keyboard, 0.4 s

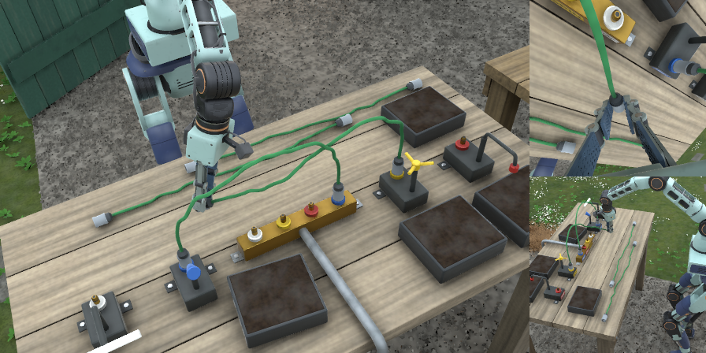R -204 815 762, -25 96 -13, -32 -21 -93, 23. Base. Camera 900, -6 71 71, 100 9 0

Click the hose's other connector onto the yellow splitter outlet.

> d40 r13 s8 k6 e7 l13 x23
